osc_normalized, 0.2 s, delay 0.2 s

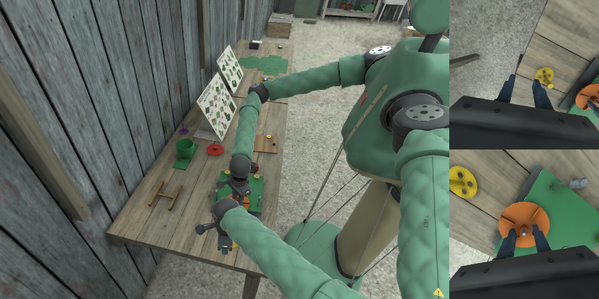R 575 233 74, 0 0 -100, 76 -65 0, 34. L 571 479 121, 0 -1 -100, 19 -98 1, 36. Base. Camera 484 890 944, 17 -73 -66, -97 -24 2

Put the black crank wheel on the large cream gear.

[-0.018, -0.201, 0.074, 0.000, -0.002, -0.175, 0.38, -0.001, 0.002, 0.000, 0.000, 0.000, 0.000, 0.34, 0.000, 0.000, 0.000]
